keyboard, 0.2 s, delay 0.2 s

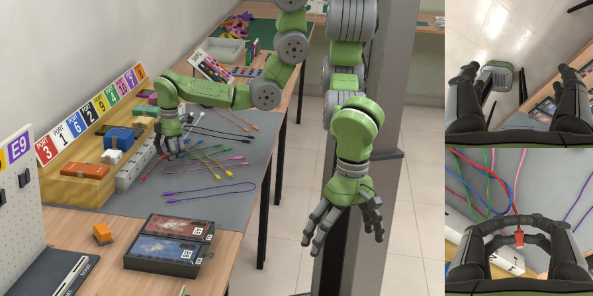R -151 828 1765, 1 100 -3, 59 -3 -80, 0, tips 18 -6 129, 18 4 129, -18 13 129, -18 -12 127. L 258 638 1003, 0 100 0, -93 0 -37, 126, tips 18 74 147, 18 -74 147, -18 -74 147, -18 74 147. Base. Camera 893, 1 41 91, 100 -3 0

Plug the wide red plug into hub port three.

R> d8 f10 w8 k1 e13
